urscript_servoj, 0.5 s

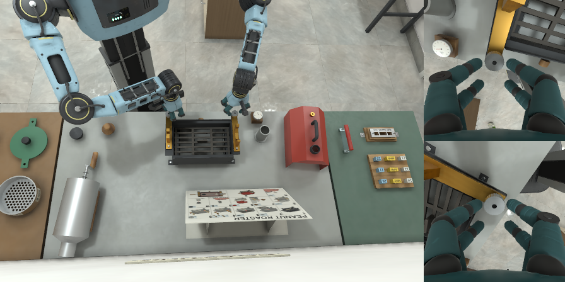R joints 57 16 -98 101 54 -80 -87, 321 11 960, 1 0 -100, -100 4 -1, 33, tips 18 -24 131, 19 25 131, -19 24 131, -19 -24 131. L joints 46 50 -72 97 61 -77 118, 446 235 970, 0 -1 -100, -30 -95 1, 32, tips 18 24 131, 19 -24 131, -19 -24 131, -19 24 131. Torso joints 913. Base. Camera 803 -208 2026, -25 25 -93, 55 83 8
servoj([0.9928, 0.2857, -1.7177, 1.7615, 0.9500, -1.4015, -1.5270]) # right
rq_move(180) # right
set_thumb([0.018, -0.024, 0.131]) # right
set_index([0.019, 0.025, 0.131]) # right
set_middle([-0.019, 0.024, 0.131]) # right
set_ring([-0.019, -0.024, 0.131]) # right
servoj([0.8104, 0.8687, -1.2493, 1.6892, 1.0648, -1.3447, 2.0606]) # left
rq_move(181) # left
set_thumb([0.018, 0.024, 0.131]) # left
set_index([0.019, -0.024, 0.131]) # left
set_middle([-0.019, -0.024, 0.131]) # left
set_ring([-0.019, 0.024, 0.131]) # left
set_torso([0.913])
set_base([0.000, 0.000, 0.0000])

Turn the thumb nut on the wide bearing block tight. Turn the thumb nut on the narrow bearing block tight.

servoj([1.1031, 0.2842, -1.8461, 1.8138, 1.0208, -1.3177, -2.2382]) # right
rq_move(181) # right
set_middle([-0.019, 0.023, 0.131]) # right
servoj([0.7346, 0.8017, -1.1701, 1.6575, 0.9959, -1.3772, 2.8649]) # left
set_thumb([0.019, 0.024, 0.131]) # left
set_index([0.019, -0.025, 0.130]) # left
set_middle([-0.019, -0.024, 0.130]) # left
set_base([0.000, 0.000, 0.0002])
